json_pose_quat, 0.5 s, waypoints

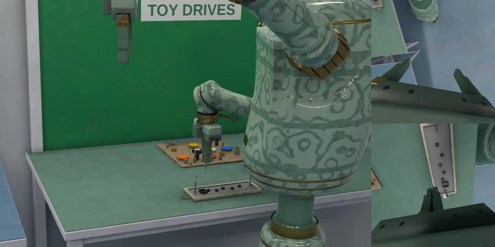R 220 -325 909, -1 -1 -100, -37 93 -1, 2. L 444 242 1337, 0 0 -100, 0 100 0, 110. Base. Camera 367 1529 1550, -4 -96 -27, -100 3 3
{"right": {"position": [0.220, -0.325, 0.909], "rotation": [0.005, 0.190, -0.982, 0.004], "gripper": 0.002}, "left": {"position": [0.444, 0.242, 1.337], "rotation": [0.002, 0.001, -1.000, 0.000], "gripper": 0.110}, "base": [0.000, 0.000, 0.000]}

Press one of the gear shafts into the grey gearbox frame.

{"right": {"position": [0.211, -0.291, 0.886], "rotation": [0.006, 0.190, -0.982, 0.002], "gripper": 0.000}}
